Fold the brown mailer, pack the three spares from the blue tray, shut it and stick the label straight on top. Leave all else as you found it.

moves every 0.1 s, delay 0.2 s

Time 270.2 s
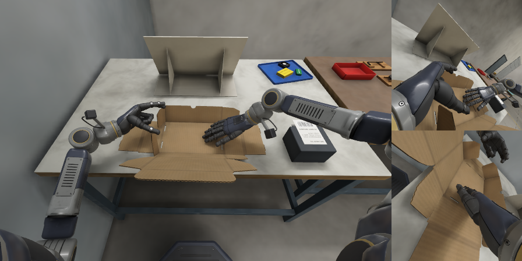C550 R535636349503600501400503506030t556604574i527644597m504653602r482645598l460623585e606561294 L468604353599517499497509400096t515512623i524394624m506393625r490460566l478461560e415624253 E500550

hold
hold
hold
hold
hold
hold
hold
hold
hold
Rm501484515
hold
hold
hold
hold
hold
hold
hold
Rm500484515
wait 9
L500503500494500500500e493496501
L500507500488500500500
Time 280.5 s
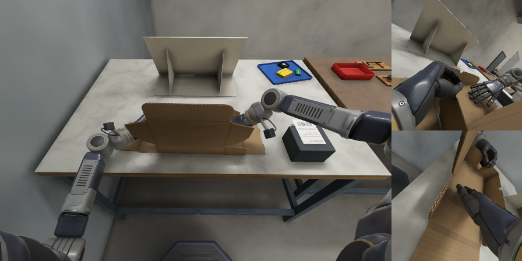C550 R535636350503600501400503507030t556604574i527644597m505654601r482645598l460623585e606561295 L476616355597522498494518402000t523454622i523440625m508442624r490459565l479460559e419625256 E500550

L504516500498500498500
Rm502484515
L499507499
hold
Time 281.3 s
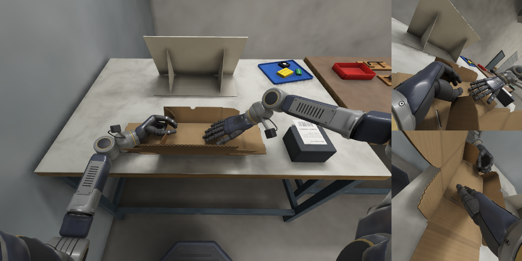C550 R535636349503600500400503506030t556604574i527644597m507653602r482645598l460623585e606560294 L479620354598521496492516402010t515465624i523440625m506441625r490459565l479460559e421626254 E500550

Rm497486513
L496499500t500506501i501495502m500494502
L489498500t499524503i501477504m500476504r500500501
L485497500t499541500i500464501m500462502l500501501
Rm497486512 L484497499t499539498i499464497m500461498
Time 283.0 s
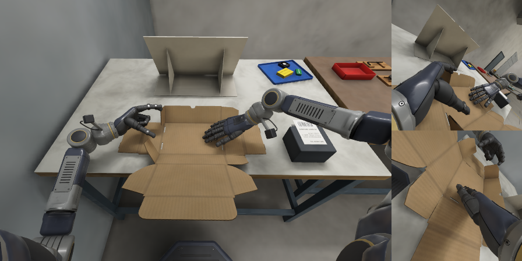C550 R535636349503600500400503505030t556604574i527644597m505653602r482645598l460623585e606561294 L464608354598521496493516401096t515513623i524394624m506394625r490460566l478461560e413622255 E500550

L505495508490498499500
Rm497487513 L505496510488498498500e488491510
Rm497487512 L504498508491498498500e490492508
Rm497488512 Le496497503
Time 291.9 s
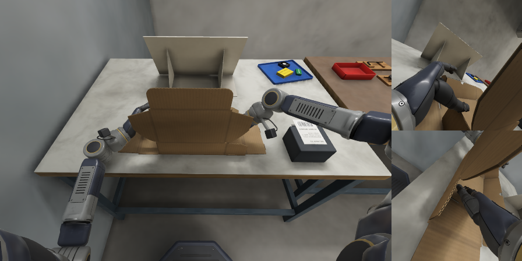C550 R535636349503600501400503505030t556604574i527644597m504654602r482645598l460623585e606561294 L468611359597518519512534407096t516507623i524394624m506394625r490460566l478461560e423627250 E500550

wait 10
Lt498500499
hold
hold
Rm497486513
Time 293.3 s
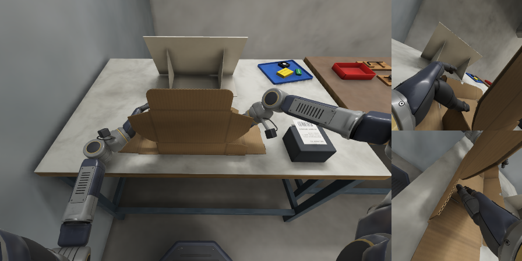C550 R535636349503600501400503505030t556604574i527644597m504654602r482645598l460623585e606561294 L468611359597518519512534407096t516507624i524394624m506394625r490460566l478461560e423628250 E500550

Lt498502500
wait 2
Rm498486512
Lt497501499
hold
Rm498486513
Rm498487513
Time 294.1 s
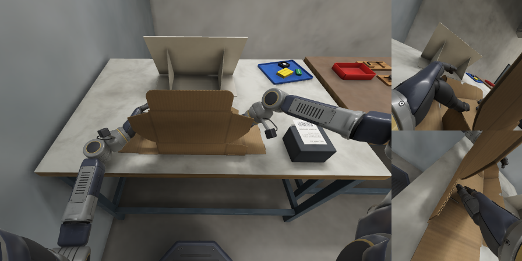C550 R535636349503600501400503505030t556604574i527644597m504653602r482645598l460623585e606561294 L468611359597518519512534407096t516506623i524394624m506394625r490460566l478461560e423627250 E500550

hold
Rm498485513
Rm498486513
hold
Rm498485514 L500502500498500500500
L500504500493500500500
Rm498485514 L500505500491499500500
Rm498486514 L501505500490499501500t496502500
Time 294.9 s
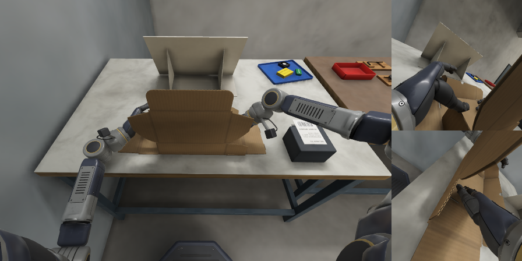C550 R535636349503600501400503505030t556604574i527644597m504653602r482645598l460623585e606561294 L468611359597518519512533406096t516506623i524394624m506394625r490460566l478461560e423627250 E500550

L500504500493500501500
L500502500497500500500
Lt497501499
Rm498487513
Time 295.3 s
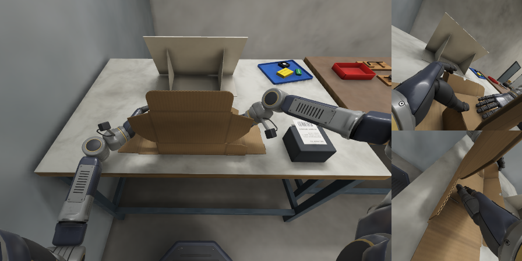C550 R535636349503600501400503505030t556604574i527644597m504653602r482645598l460623585e606561294 L468613360596521517513520403096t516506624i524394624m506394625r490460566l478461560e420626250 E500550

Rm498487512
hold
Rm497488512 L501501499t499493502i500507501
Rm497486512 L501501498501501500500t499484501i500516501
L502500497502501500500t499486501
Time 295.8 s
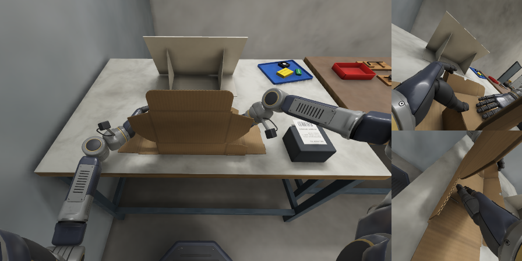C550 R535636349503600501400503505030t556604574i527644597m504653602r482645598l460623585e606561294 L468613360596521517513519403096t515505623i524394624m506394625r490460566l478461560e420626250 E500550

L502500497502500499500i500512500
Rm498486513 L503500496502501499500t500493499i500512500
L503500496502501500500t499493499i500512500
L502500497502501500500t499492500i500512500
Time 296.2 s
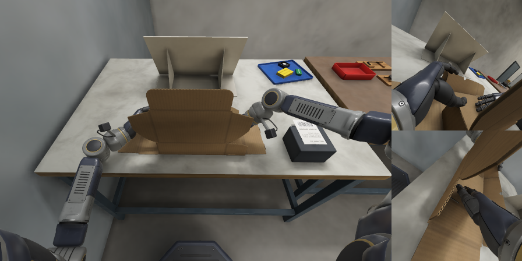C550 R535636349503600501400503505030t556604574i527644597m504653602r482645598l460623585e606561294 L469613359596520517512521403074t516491625i524411625m506394625r490460566l478461560e421627249 E500550

Rm498485514 L502500497502501499500t499497500i500502500m500505501
L502501497t500483497i499508499m500514501r500500498l501499498
L503501497501501500500t502470492i499514497m500522500r500500497
L503501497501501500500t502467489i499518496m500522498l501499497e498499499
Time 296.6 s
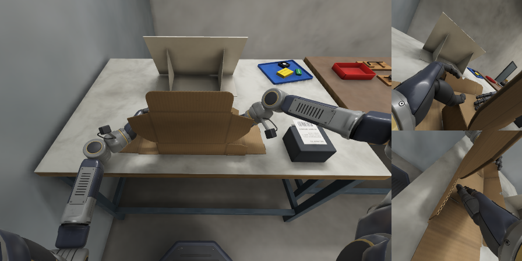C550 R535636349503600501400503505030t556604574i527644597m504653602r482645598l460623585e606561294 L470613357597519516511523403058t516482625i523424625m506394625r490459566l478461560e423627249 E500550

L502501497t502475490i499516496m499519497r500500497l501500497
L501501497500501499500t500490496i499508498m499514497r499500497
L503501497t497529510i501487504m500510501r500500502l500500502
L503501497499501500500t498530509m500507502r499499504l500500504
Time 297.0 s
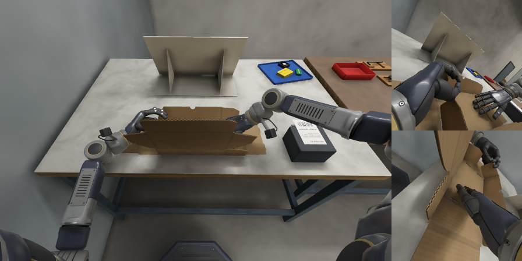C550 R535636349503600501400503505030t556604574i527644597m504653602r482645598l460623585e606561294 L471613356597519515510525404005t518450615i522441622m507419624r491459562l479460557e423628248 E500550

L502501498499501500500t498526507
Lm499503501r500500502
Lt499504501
R500500500500500500500 Lm499500500
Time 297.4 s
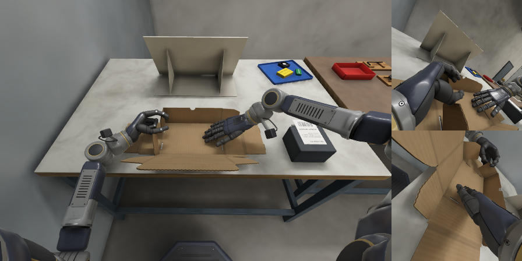C550 R535636349503600501400503505030t556604574i527644597m504653602r482645598l460623585e606561294 L472614355597518513509524403032t515476624i523429626m507429625r490459565l479461559e423628248 E500550

hold
Rm499488511 Lm500499500
Lt500499500
Rm499491509 Lm500498500
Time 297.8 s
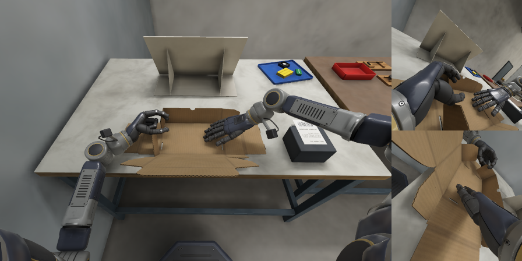C550 R534635349500600501400500505027t556604574i527644597m503648607r482645598l460623585e607562293 L472614355597518513509524403036t515480625i523428626m506430626r490459566l479461560e423628247 E500550

R502503499m499491508
L501501499499501500500m499498500
Rm500493507 L501501498
L501502497498501499500
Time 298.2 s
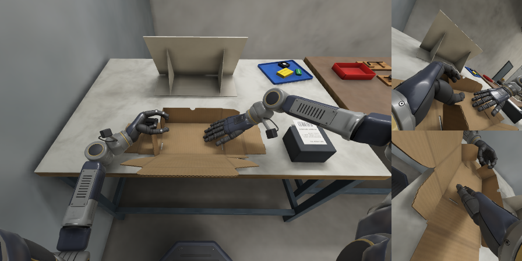C550 R534635349500600501400500505027t556604574i527644597m503648608r482645598l460623585e607562293 L472614355597518513509524403036t515479625i523428626m507428626r490459566l479461560e423628247 E500550

Rm500494505 L502502497497502499500t500500499
Rm500495504 L503503497497502500500m499500499
Rm500496503 L503503497497501500500
Rm500498502 L502504497496501499500
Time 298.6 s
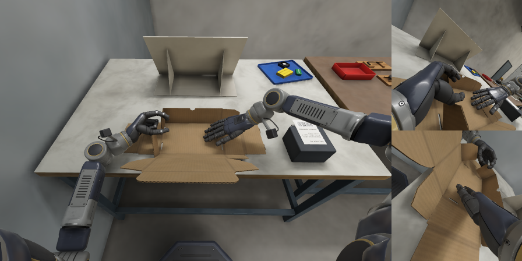C550 R534635349500600501400500505027t556604574i527644597m504649608r482645598l460623585e607562293 L472614354598518511507522403036t515478625i523428626m506427626r490459566l479461560e423628248 E500550

Rm500498501 L502504497495502499500t499502500
Rm500499500 L503504498496502500500
Rm500499500 L503504498498502499500
Rm500499499 L503503499499503499500m499500501
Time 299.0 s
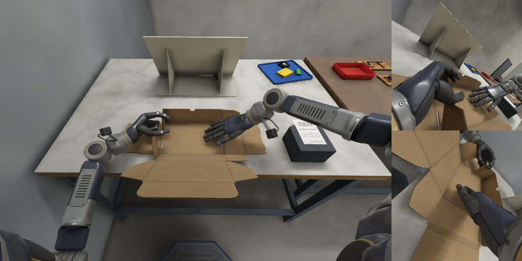C550 R534635349500600501400500505027t556604574i527644597m504649608r482645598l460623585e607562293 L473614353598518508505517402035t516478624i523428626m506427625r490459566l479461560e422627248 E500550

Rm500499498 Lt497502501
Rm500500498 L501503500500501499500t497503501
Rm500499499
Rm501499500 Lt498501500m499499500
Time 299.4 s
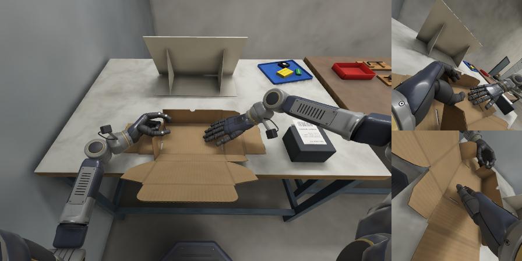C550 R535636349501600501400501505028t556604574i527644597m504651605r482645598l460623585e607562293 L474614353598518504502515401036t516479624i523428626m506428625r490459566l479461560e420627249 E500550

Rm501499500 L501502499
R500501499500500498500m501500500 L501501499t498505499i500495500m499494500
R502505499499500495500 L500498500t498515499i500487500m498484500
R504507499498499493500m500499502 L499495500t498526498i500479500m498474499
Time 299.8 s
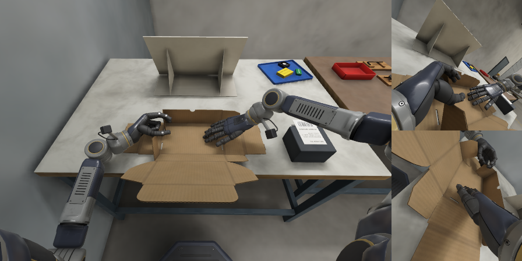C550 R535636349502600501400502505029t556604574i527644597m504652601r482645598l460623585e606561294 L474615353598518504501515401037t515480625i523428626m506428625r490459566l479461560e421627249 E500550

R503506498499499494500i500498502m500497504r500501499 L498492500t500531497i500475499m498466497
R501506498i500498502r500500499 L497491500t501521497i500479498m498466494
L497489500t502509499m501486498
Ri500498502m500495507r500498502 L496488500t501501501m502502502
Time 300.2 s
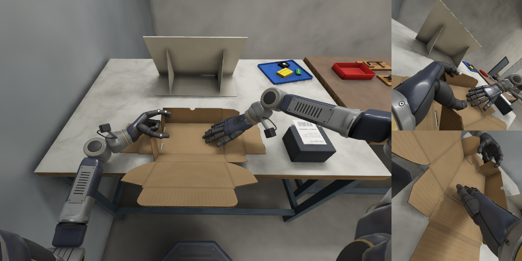C550 R536636349506600500400506505032t556604574i527645595m504657596r482647595l460623585e605560295 L473613353598517504501515401085t513504624i524406626m505402625r490459566l479461560e420626249 E500550

Ri500499501m500495508r500498502 L496488499m502509504
Ri500498502m500494508r500499500 L496488498m501507502
Rm500494508r500498501 L495489496
Rr500499500 L494490494501501501500m500501500e493497498
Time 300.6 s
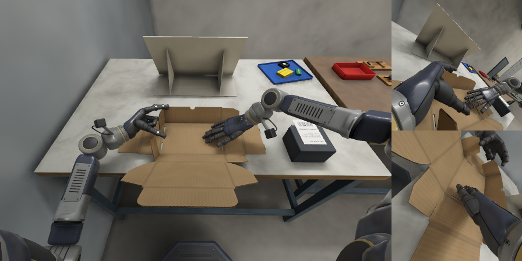C550 R536636349505600501400505505032t556604574i527644596m504657597r482646597l460623585e606560294 L472608353598517504501515401096t515514622i524394624m506391625r490459566l479461560e418625250 E500550

Ri499498502m500494508r500498501 L494493490e495498495
Rm500493509r500500499 L493496486501502501500
Rm500491510r500500498 L493497484502502502500
Rm500490511r500501497 L493498483502502502500
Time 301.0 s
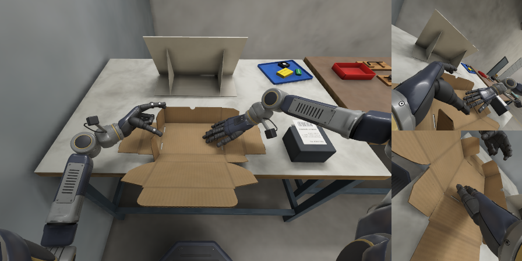C550 R536636349505600501400505505031t556604574i527643597m504657598r482645598l460623585e606560294 L469604350598518503500516401096t515513623i524394624m506393625r490459566l479461560e416625249 E500550

Rm500490511r500502496 L493498483502502502500
Ri500498502m500489512r499503494 L494498485502502502500
Rm500489513r499503493 L497499492
Rm500488513r499504493
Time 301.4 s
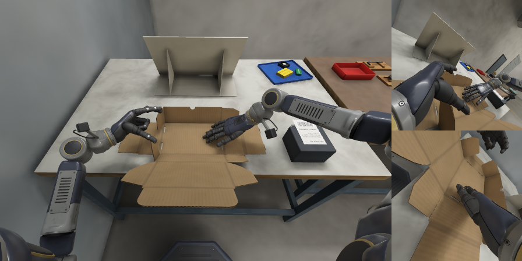C550 R536636349505600501400505505031t556604574i526643597m504656599r482645598l460623585e606560294 L467603343598521501497519402096t515513623i524394624m506393625r490459566l479461560e418626244 E500550

Rm501489513r500502496
Rr501498503
Ri500499502r501498504 L499500499
Rm500488513r500497505
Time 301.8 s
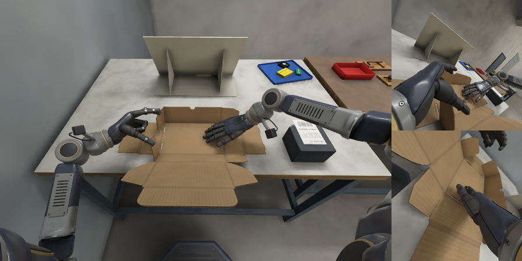C550 R536636349504600501400504505030t556604574i526642598m504656599r482649591l460623585e606561294 L466603341598522500496519402096t515513623i524394624m506393625r490459566l479461560e419626243 E500550

Ri500500501m500487513r500498503
Ri500501499 L500500500
Rm500488512
Rm500487513
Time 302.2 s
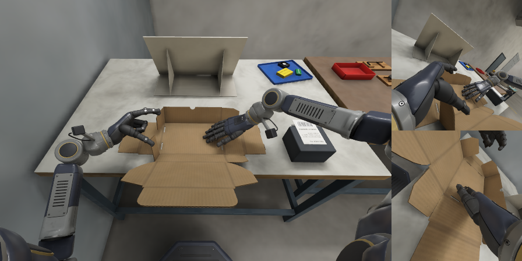C550 R536636349504600501400504505030t556604574i527642599m505656600r482646597l460623585e606561294 L466603341598522500496519402096t515513623i524394624m506393625r490459566l479461560e419626243 E500550

Ri500501499m500485514
Rm500485515
Rm500484515
hold
Rm500484515
Rm500484515
hold
Rm500484516
L500501499t500497501i500503501m500503500
Rm500483516 L500507494501500500500
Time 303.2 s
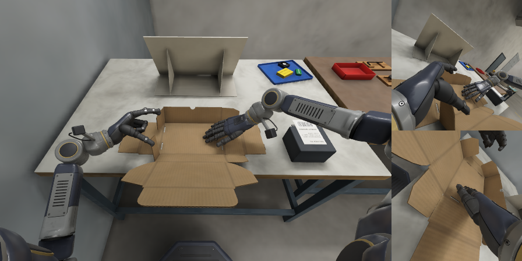C550 R536636349504600501400504505030t556604574i527644597m504654600r482645598l460623585e606561294 L466603341598522500496519402096t515513623i524394624m506393625r490459566l479461560e419626243 E500550

Rm500482517 L499514489502500500500
L499515489503500500500
L500515491503500500500
L500512496
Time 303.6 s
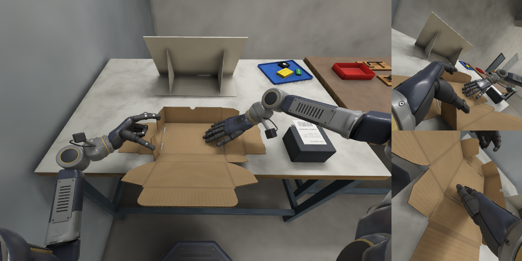C550 R536636349504600501400504505030t556604574i527644597m504654601r482645598l460623585e606561294 L466607338598522501496522402096t515510623i523397625m506396625r490459566l479461560e424628241 E500550

Rm501482517 L500508502502501500500
L500506506
Rm501481517 L500505508502500501500
R502508498 L500501509501498500500e491498503
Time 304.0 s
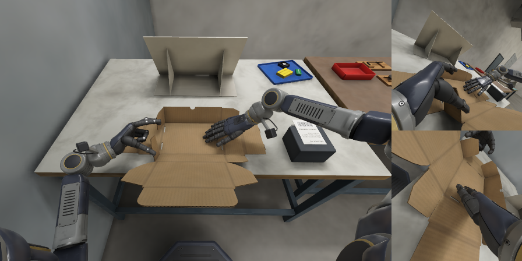C550 R536636349504600501400504505030t556604574i527644597m504654601r482645598l460623585e606561294 L466611337598521501496525403096t515510624i523397625m506396625r490459566l479461560e429630239 E500550

Rm500481517 L501498511499497500500
L502498512499496500500
L503498512500496499500t496498500
L502498512500496499500
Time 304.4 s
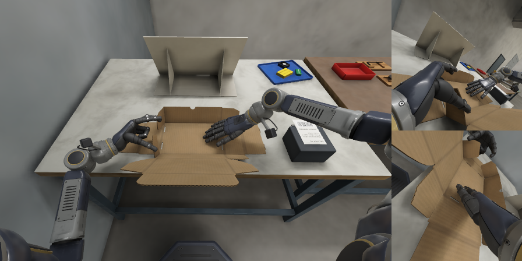C550 R536636349504600501400504505030t556604574i527644597m504654601r482645598l460623585e606561294 L466611342598522504498525403096t518511623i523397625m506396625r490459566l479461560e425629241 E500550

Rm501481517 L502499512499496500500t495497500
L502500512499496500500t495498500
L502501512500496499500t495498500
L502501511501496499500
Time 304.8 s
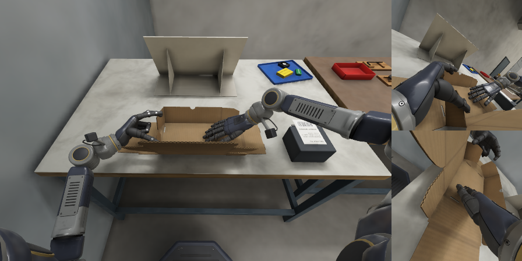C550 R535636349504600501400504505030t556604574i527644597m504654601r482645598l460623585e606561294 L467610347597521509504524403096t517510623i523397625m506396625r490459566l479461560e424628243 E500550

L503501510502496500500t495500499
L502503510503497500500t496503498
L502505511502497499500t497504498
L501505511502498499500t497503499
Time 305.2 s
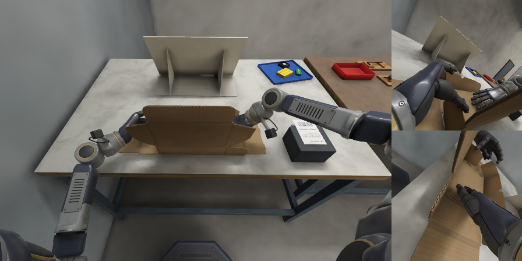C550 R535636349504600501400504505030t556604574i527644597m505654601r482645598l460623585e606561294 L468611352597520514509525404096t514509623i524397625m506396625r490459566l479461560e423628245 E500550

Rm500480518 L500505510t498502499
L500505506499500500500
L501504502496501501500
L501504501494501501500t496501500
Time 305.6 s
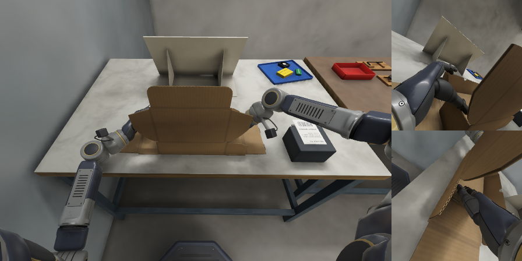C550 R535636349504600501400504505030t556604574i527644597m504654601r482645598l460623585e606561294 L468613357597519516511526404096t515512622i524397625m506396625r490459566l479461560e422627248 E500550

L501504501494501500500e489495503
L501503500496501500500e492497502
Lt495500499
hold
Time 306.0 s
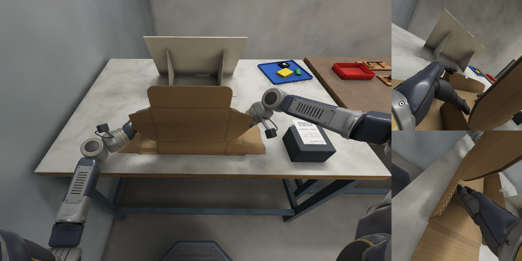C550 R535636349504600501400504505030t556604574i527644597m504654602r482645598l460623585e606561294 L468614357597521513509518402096t516513622i524397625m506396625r490459566l479461560e419626249 E500550

Lt495500499m499501501
Lt497494500i500505500m499505500
L501502498500501500500t499485502i500513500m500513500
L502502497500503500500t500485503i500512500
L502501497500504499500i500504500m499511500
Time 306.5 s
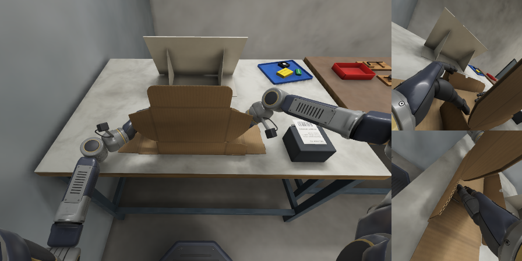C550 R535636349504600501400504505030t556604574i527644597m504654602r482645598l460623585e606561294 L468614357597522513509518402096t515510622i523401625m507398625r490459566l479461560e418626250 E500550

L503501496500504499500i500503500
L503502496499503500500t498499498
Rm501479517 L503502496499504500500t498494500i500509500m499508500r500500499l500500499
L503502496499504500500t499478499i499515500m499515499r500500497l500500497
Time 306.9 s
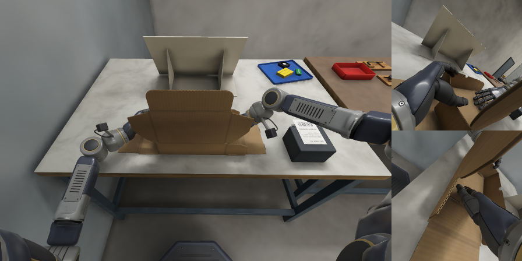C550 R535636349504600501400504505030t556604574i527644597m504654602r482645598l460623585e606561294 L469614356597521508505518402070t517495625i523410625m507409625r490459566l479461560e417625250 E500550

L503503497498504500500t500474497i499515499m499516498
L503503496497505499500t499484497i500506500m499507499r500500497
Rm501479518 L503502496497505499500t499500499i500497500m500498500r500500497l501500498
L503503497496505500500t498511501i501492500m500494501l501499498
